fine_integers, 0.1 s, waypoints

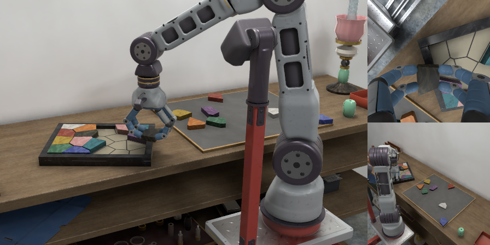R 587 305 58, -1 -1 -100, 66 75 -1, 36, tips 19 -27 131, 18 25 130, -18 26 130, -18 -28 130. Camera -587 785 620, 83 -41 -38, -44 -90 1
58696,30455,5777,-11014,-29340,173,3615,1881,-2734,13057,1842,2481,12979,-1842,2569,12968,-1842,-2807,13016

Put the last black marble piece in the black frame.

59703,36153,4793,-7300,-30529,68,2193,1868,-1721,12635,1842,835,12258,-1842,1089,12370,-1842,-1087,12330
